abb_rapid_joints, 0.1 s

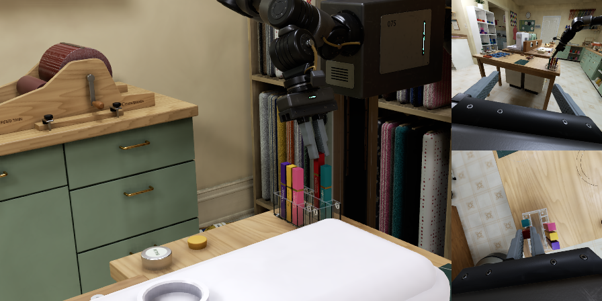R joints -21 116 6 84 -51 21 -72, 501 -675 142, 39 -3 -92, -9 -100 0, 15. L joints 41 8 -7 123 -78 -20 -115, 515 -5 227, 37 -93 -7, -92 -35 -16, 110. Torso joints 605. Camera 1431 -1518 534, -79 53 -29, 57 82 -5
T_ROB_R: MoveAbsJ [-21.0,116.2,5.5,83.9,-50.9,20.7,-71.9], vmax, fine, tool0;
T_ROB_R: g_MoveTo 14.8;
T_ROB_L: MoveAbsJ [41.4,7.6,-7.4,123.3,-77.8,-19.7,-114.5], vmax, fine, tool0;
T_ROB_L: g_MoveTo 110.0;
Set_torso [605.1];

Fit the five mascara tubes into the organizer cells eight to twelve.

T_ROB_R: MoveAbsJ [-21.5,115.9,5.5,84.1,-50.4,20.1,-71.8], vmax, fine, tool0;
T_ROB_R: g_MoveTo 0.2;
